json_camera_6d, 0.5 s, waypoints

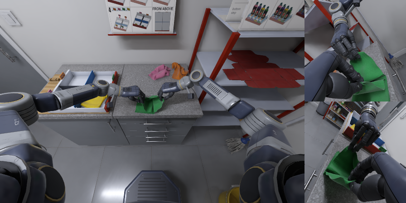R 67 -16 697, -25 57 78, -96 -24 -12, 0, tips 17 46 122, 24 55 125, 6 53 124, -10 43 56, -22 42 51. L -64 -2 688, 47 49 74, -87 40 29, 0, tips 14 -40 125, 23 -49 125, 6 -51 126, -10 -43 56, -22 -42 51. Base. Head 0 52. Camera 635, 0 -61 -79
{"right": {"position": [0.067, -0.016, 0.697], "rotation": [-0.119, 0.783, -0.610, -0.962, -0.243, -0.124], "gripper": 0.000, "thumb": [0.017, 0.046, 0.122], "index": [0.024, 0.055, 0.125], "middle": [0.006, 0.053, 0.124], "ring": [-0.010, 0.043, 0.056], "little": [-0.022, 0.042, 0.051]}, "left": {"position": [-0.064, -0.002, 0.688], "rotation": [0.154, 0.778, -0.609, -0.871, 0.398, 0.287], "gripper": 0.000, "thumb": [0.014, -0.040, 0.125], "index": [0.023, -0.049, 0.125], "middle": [0.006, -0.051, 0.126], "ring": [-0.010, -0.043, 0.056], "little": [-0.022, -0.042, 0.051]}, "base": [0.000, 0.000, 0.000], "head": [0.000, 0.908]}

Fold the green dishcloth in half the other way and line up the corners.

{"right": {"position": [0.084, -0.007, 0.704], "rotation": [-0.119, 0.784, -0.609, -0.958, -0.251, -0.136], "gripper": 0.001, "thumb": [0.017, 0.059, 0.115], "index": [0.022, 0.046, 0.121], "middle": [0.005, 0.046, 0.120], "ring": [-0.010, 0.043, 0.056], "little": [-0.021, 0.041, 0.051]}, "left": {"position": [-0.026, -0.012, 0.666], "rotation": [0.109, 0.782, -0.614, -0.878, 0.365, 0.309], "gripper": 0.000, "thumb": [0.017, -0.061, 0.117], "index": [0.021, -0.040, 0.122], "middle": [0.005, -0.041, 0.121], "ring": [-0.010, -0.043, 0.056], "little": [-0.021, -0.041, 0.052]}, "base": [0.000, 0.000, 0.000], "head": [-0.001, 0.907]}
